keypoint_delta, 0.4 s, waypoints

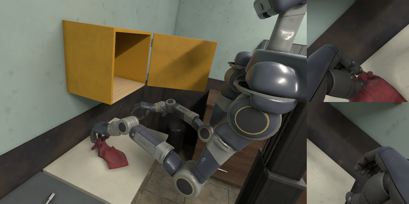R -46 517 978, -60 80 2, -80 -60 2, 44, tips 15 17 124, 21 76 125, 4 76 125, -13 77 121, -27 79 109. L -194 521 698, -27 95 16, 81 32 -49, 1, tips 16 -38 124, 22 -55 127, 1 -53 126, -13 -47 122, -27 -49 109. Base. Camera 1428, 5 38 92, 99 -14 0

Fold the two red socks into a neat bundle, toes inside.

R500500500504503500496497500t500499500i500500500m500500500r500500500l500500500 L532486468513502501522507501t506456473i496530485m505515491r500501500l500500500 B500500500
